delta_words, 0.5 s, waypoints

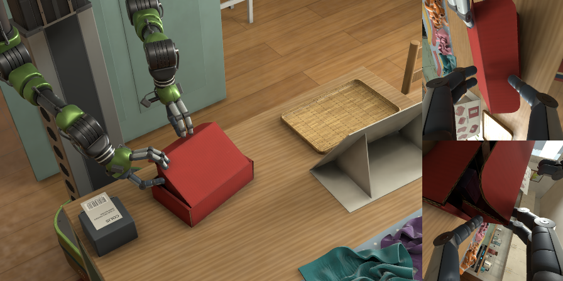R -216 1162 1132, 96 28 -9, 29 -90 32, 36, tips 0 -26 145, 12 31 147, -12 24 146. L -159 1127 1257, 29 79 -54, -37 61 70, 54, tips 0 36 145, 12 -35 146, -12 -35 147. Base. Camera 1293, -5 68 73, 100 7 0

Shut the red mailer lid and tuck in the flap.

R left 25 up 25 near 15 tipaway 2 cw 4 close 1t500500500i500497500m500500500 L right 14 down 34 near 10 tipnear 8 ccw 1 tipright 4 close 2t500500500i500500500m500501500 B500500500
